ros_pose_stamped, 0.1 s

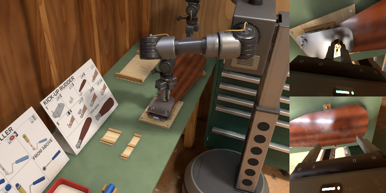R 378 -297 203, 0 0 -100, -2 -100 0, 110. L 413 138 70, 0 0 -100, -59 -81 0, 19. Base. Camera 90 1534 1124, 24 -77 -59, -95 -30 0
right_pose: {position: {x: 0.3776, y: -0.2975, z: 0.2027}, orientation: {x: -1.000, y: 0.011, z: -0.001, w: 0.001}}
right_gripper: {position: 0.1100}
left_pose: {position: {x: 0.4131, y: 0.1385, z: 0.0699}, orientation: {x: 0.951, y: -0.309, z: 0.003, w: 0.001}}
left_gripper: {position: 0.0187}
base: {forward: 0.0000, left: 0.0000, turn_left: 0.000}

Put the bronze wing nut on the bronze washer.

right_pose: {position: {x: 0.3778, y: -0.2972, z: 0.2029}, orientation: {x: -1.000, y: 0.011, z: -0.002, w: 0.002}}
left_pose: {position: {x: 0.4126, y: 0.1403, z: 0.0688}, orientation: {x: 0.951, y: -0.309, z: 0.002, w: 0.001}}
left_gripper: {position: 0.0477}
base: {forward: 0.0002, left: 0.0000, turn_left: 0.000}
